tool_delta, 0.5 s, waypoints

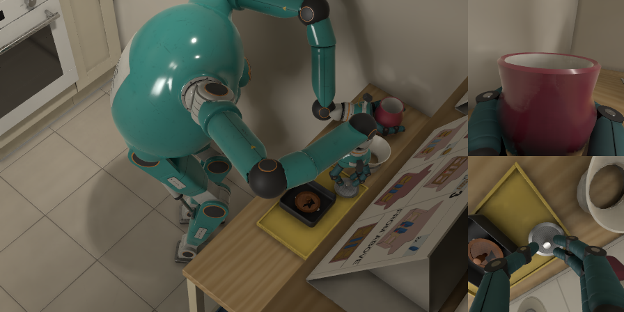R 343 1466 1032, 0 100 0, 97 0 24, 22, tips 0 -20 145, 12 19 146, -12 19 147. L 529 1477 1272, 99 5 -11, -11 1 -99, 50, tips 0 38 144, 12 -29 145, -12 -29 145. Base. Camera 1516, 1 80 61, 100 -2 0

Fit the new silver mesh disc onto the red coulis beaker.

R501499512500500500492t500505501i500495501m500495501 L500500500500500500485t500478495i500514498m500516496 B500500500
